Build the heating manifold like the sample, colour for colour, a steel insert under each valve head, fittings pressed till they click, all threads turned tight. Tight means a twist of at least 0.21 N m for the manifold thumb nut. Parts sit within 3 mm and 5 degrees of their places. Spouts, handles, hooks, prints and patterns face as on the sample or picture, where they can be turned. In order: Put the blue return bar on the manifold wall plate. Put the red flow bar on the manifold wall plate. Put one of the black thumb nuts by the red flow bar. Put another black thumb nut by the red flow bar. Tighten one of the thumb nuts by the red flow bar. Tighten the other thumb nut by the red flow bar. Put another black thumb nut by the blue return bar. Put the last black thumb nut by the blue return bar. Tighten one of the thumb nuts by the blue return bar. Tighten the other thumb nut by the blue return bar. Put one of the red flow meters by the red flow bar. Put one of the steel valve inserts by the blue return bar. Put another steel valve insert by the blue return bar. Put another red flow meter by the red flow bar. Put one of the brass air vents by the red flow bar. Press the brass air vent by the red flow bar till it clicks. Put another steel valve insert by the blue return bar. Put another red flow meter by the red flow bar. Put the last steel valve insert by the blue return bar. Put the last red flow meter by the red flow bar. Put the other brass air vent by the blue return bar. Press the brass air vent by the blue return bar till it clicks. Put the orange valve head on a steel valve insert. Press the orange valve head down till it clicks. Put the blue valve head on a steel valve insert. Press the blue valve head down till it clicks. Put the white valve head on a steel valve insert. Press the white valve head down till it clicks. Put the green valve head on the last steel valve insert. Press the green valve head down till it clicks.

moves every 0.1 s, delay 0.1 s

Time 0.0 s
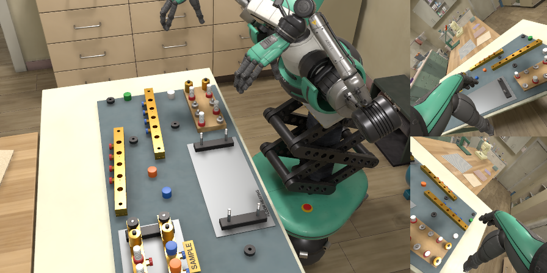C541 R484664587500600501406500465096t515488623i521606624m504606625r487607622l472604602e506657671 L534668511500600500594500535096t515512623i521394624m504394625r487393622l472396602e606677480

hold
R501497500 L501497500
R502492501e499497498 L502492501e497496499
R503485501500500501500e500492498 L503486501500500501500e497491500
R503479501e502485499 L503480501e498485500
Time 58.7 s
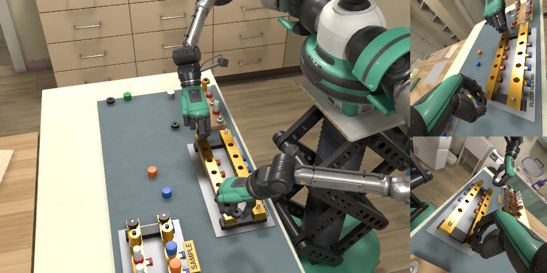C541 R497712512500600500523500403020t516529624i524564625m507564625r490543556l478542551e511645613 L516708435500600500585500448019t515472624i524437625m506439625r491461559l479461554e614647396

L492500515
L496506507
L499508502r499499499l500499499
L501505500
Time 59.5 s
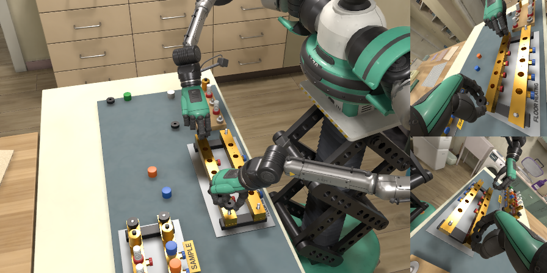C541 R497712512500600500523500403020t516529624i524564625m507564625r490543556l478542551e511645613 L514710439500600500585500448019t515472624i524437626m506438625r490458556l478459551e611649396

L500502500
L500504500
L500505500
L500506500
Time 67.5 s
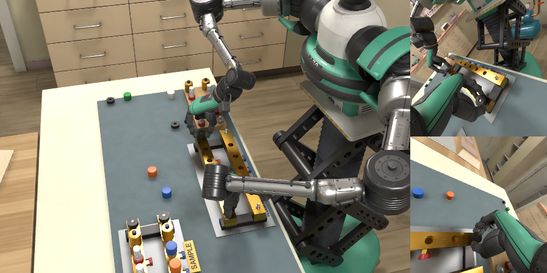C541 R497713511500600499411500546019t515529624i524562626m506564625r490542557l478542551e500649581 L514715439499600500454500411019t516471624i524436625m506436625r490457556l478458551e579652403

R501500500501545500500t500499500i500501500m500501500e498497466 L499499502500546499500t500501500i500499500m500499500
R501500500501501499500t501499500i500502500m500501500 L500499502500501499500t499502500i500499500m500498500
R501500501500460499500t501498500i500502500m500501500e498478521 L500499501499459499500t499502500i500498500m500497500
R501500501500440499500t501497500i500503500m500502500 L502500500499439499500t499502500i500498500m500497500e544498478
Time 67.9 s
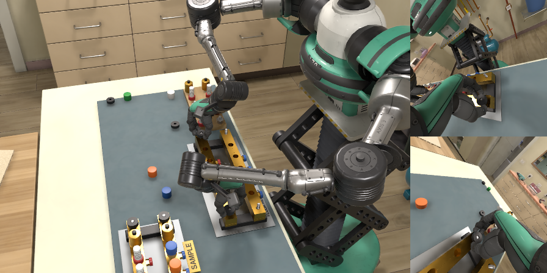C541 R496714511500600500418500557023t516527625i525564626m506566626r490542557l478542551e499645577 L513715440500600500443500418024t516473624i524434625m506434625r490457556l478458551e576653405

R502499501500436500500t500493500i500509500m500507500r500500502l500499502 L502499500500436499500t499505500i500495500m500495500r500501502l500501502
R501499501500436500500i499508500r501497503l501498503e511479554 L501499500501436500500t499505500r500501504l500501503
R501500502500438499500t499497500i499505500m500504500r500499506l501498505 L500500500501437500500i499497500m500497500r500503505l501502506
R500500501500441499500r500499504l500499503e519485553 L500499500500440500500r500501506l500501504
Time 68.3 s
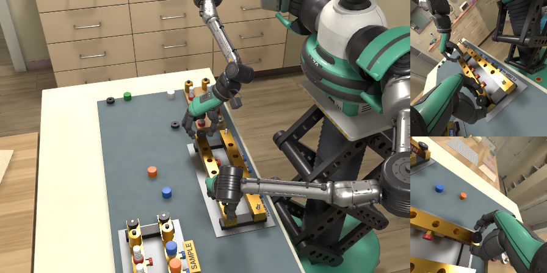C541 R497714512500600501403500474037t516521625i524572626m506572626r490540560l479540554e503637597 L514715439500600499528499404034t515478625i524429625m506429625r490459559l478460554e597650398

R500500501500445499500r500500503 L501499501500444500500m500499500
R500499501499451499500r500500502l500500502e517486532 L501500501501450500500r500500504l500500502
R500499501499455499500r500500502 L500500501501455500500e519492499
R500500501499458499500r500500502 L500500501500459500500
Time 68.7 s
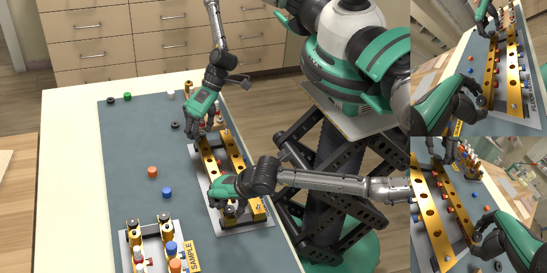C541 R497714512500600501437501422036t515521625i524572626m506572626r490540563l478539557e508633609 L514715439501600500579499439035t515479625i524429625m506428625r490460564l478460557e607647396

R499499500499463499500r500500502l501500502 L500499501500464500500r500500501l500500502
R499499500499470499500r500500502 L501501500500469500500t500499500
R498498499499474499500e498488491 L499499499500472500500
R498499500500474500500l500500501e498505498 L499499500500473500500l501501501
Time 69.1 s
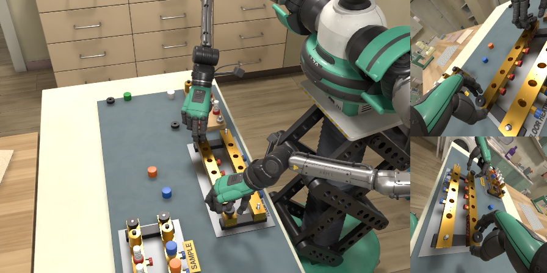C541 R497713512500600500480500402036t515521625i524572626m506572626r490540566l479539559e509624609 L514715440501600500599499483035t515479625i524429625m506428625r490460566l478460559e611646396

R500500500500473500500e499523506 L499499500500473501500
R501501501500467499500e498538506 L500501501500468500500
R500499500500461499500e496542499 L499499500500461500500
R500499501499455499500 L499500500500455499500
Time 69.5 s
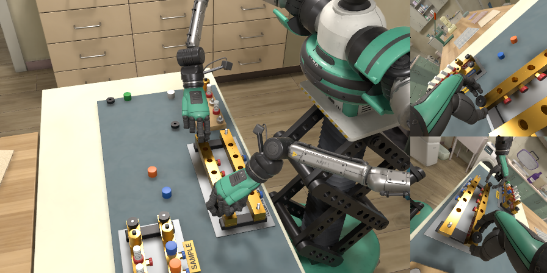C541 R497713512500600501528501404036t515521625i524572626m506572626r490540566l479539560e508635609 L514714440500600500595500531034t515478625i524429625m506428625r490460566l479461560e605650397

R500500501499448499500 L500501500500448499500
R499499499499441499500t500504500i500496500m500496500 L500500500500441499500t500497500i500503500m500502500
R499499498500437499500t500506500i500493500m500494500e481509448 L500500500499436499500t500494500i500505500m500504500
R499500499500440499500t500506500m500494500 L500500501499439498500i500505500m500504500e447521525
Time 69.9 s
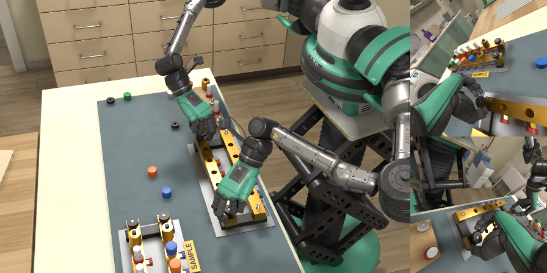C541 R497713512500600500587500451030t515524625i524569626m506569626r490540566l479539560e502642595 L513714439499600501545500589030t515476625i524431625m506430625r490460566l479461560e587659402

R499499499500461500500t500506500i500493500m500494500 L501500501499460498500t500495500i500505500m500504500
R499499500500484501500t500505500i500493500m500494500 Lt500501500i500505500m500504500
R500499501501497501500t500500499i500493499m500494499 L502500501500497499500i500505500m500504500
Rt500506498i499496498m500497498 Li500505500m500504500
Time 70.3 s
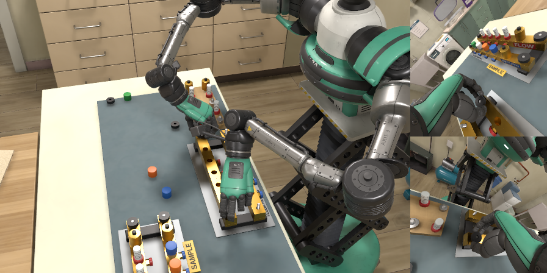C541 R496713512501600499599499484021t515528625i524563626m506565626r490540566l479539560e500643586 L513714439500600500511500599023t515474625i524436626m506434625r490460566l479461560e579662407

Rt501513496i499495498m500495497r500500497l500500497 Lt500498500i500501500m501500500
Rt502519495i499495498m500494497l501500497 Lt500492499i499504499m500502499r500500499l500500499
R499499500500504501500i499493498m500493497r500500497 L500500501500504500500t501486497i499506498m500505498r500500497l500500497
R500500500500524501500t501516496m500491497r500500497l501501498 L500500500500525500500t501489497l501500497e517488488
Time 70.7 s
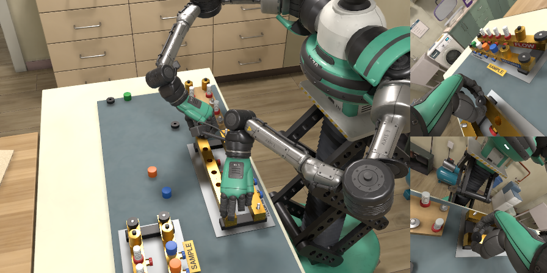C541 R496713512500600500598500482019t515530624i524563626m506565626r490540563l479539557e500643586 L513714440500600500513500599020t515471625i524438626m506435625r491460565l479461559e579662407

R500500501500547501500t501515496r500500497l501500498 L500500500500548500500t501489497i499508498m500507498r500500497
R500500501500561501500l500500498e516493552 L501500500500561501500i499507498m500506498r500500497l501499497
R500500501500563501500i498492497r500500497l500500498 L501500500500563501500t500486496
R500500500500556501500e518486541 L501500500500557501500t500485496i499507498m500506498r499500497
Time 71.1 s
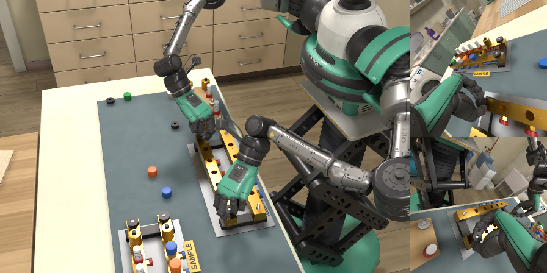C541 R496713512500600501562501421019t515530624i524562626m507565626r490540560l479540554e505640603 L514714440501600500576500565019t516472624i524439626m506436625r491460561l480460555e596654399

R500500500500548501500m499490496r500501497l500501498e514482528 L501500500500549501500t500483495i499508497r499500497l500500498
R499500500500543501500 L500500500501543500500m499507497l500500498
R499500501499539501500e508480511 L500500499501539500500r500499497l500500498e521485497
R499500501499536501500t502515496r500501499l500501498 L500500499501536500500l500499498
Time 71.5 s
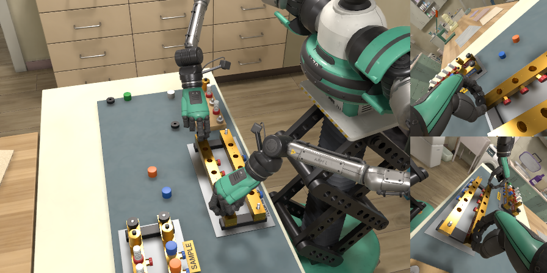C541 R497713512500600501511501401019t515529624i524562625m506564625r490541558l479541553e509635611 L514715440501600500599499514018t516471624i524439625m506436625r490460558l479460553e606649396

R500500501500533500500 L500499499501534501500
R500500500500534500500 L500500499501534501500
R500500500500537501500r499501499e500509502 L500500499500536500500t499485496r500498499l500499499
R500499500500540501500 L499500499500539500500
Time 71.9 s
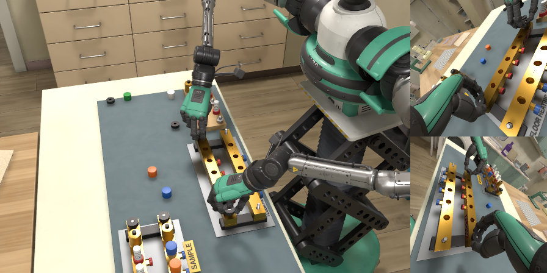C541 R497713512500600500459500409019t516530624i524563625m506565625r490542557l478542551e511634613 L514715440501600499592499461018t516471624i524439625m506436625r490459556l478459551e610645396

R499499500500542501500 L499500499500542500500
R499499500500545501500 L499499499501545501500
R500499499500549501500e482510467 L499499500501549501500
R500499499500553501500 L499500500501554500500e460509506
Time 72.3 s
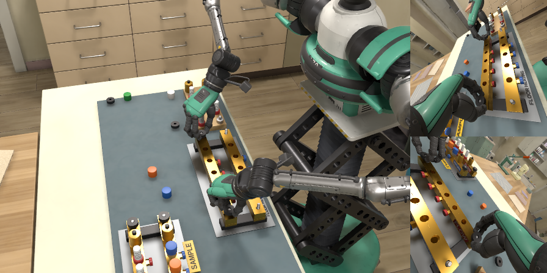C541 R497713512500600500414500450019t516529624i524563625m506564625r490542556l478542551e506639606 L514715440500600499552499415018t516471624i524439625m506436625r490457556l478458551e603647396

R500499499500558501500 L499499500501560500500
R500499499500562500500e485520443 L498499500501563500500e445507515
R500499500501564500500e489518443 L498500501501565500500t498484495m501507498
R500499500501564500500t501508498i499496499m500496498e493507445 L498499501500565500500t499492498i499504499m500503499
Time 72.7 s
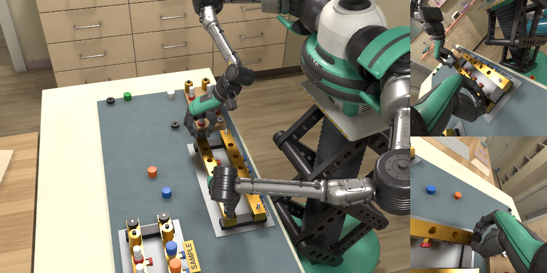C541 R497714512500600499405500530019t515529625i524562625m506564625r490542556l478542551e500646585 L514715439500600500471500404018t516471624i525439625m506436625r490457556l478458551e583650402

R500499499501564500500t501500500i500501500m500499500e497508453 L499499501500565500500t499500500i500501500m499500500
R501499499501537500500t500499500m500501500 L499499502500538500500t500501500i500499500m499499500
R501500500501491499500t501498500i500502500m500501500 L499500502500491499500t499502500i500499500m500499500
R501500501500453499500t501498500i500502500m500501499e499480527 L500499501500453499500t499502500i500498500m500498500e531500484
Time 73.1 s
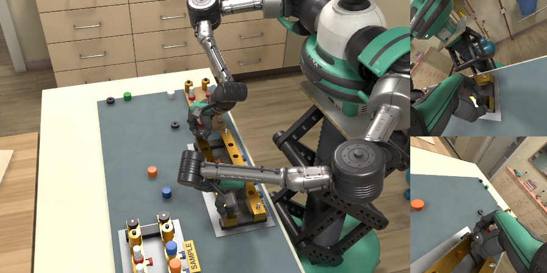C541 R496714511500600500428500569023t515528625i524564625m506566626r490542556l478542551e499647574 L514715439500600500431500428022t517473625i525436626m505435625r490457556l478458551e573651407

R501500501500439500500t500497500i500503500m500502500 L501499500500438499500t499502500i499498500m500497500
R502500501500436500500t500493500i500507500m500506500r500500503l500499503e506475549 L500499500500436500500t499506500i499492499m500493500r500500503l500501503
R501501501500436499500t499493499r500499504 L500500500500435500500i499492499m501495500r500501504
R501500502500439499500t499497500r501497505l501498506e517483557 L500499500500438500500t499503500i500494500m501496500r500502507l501502506
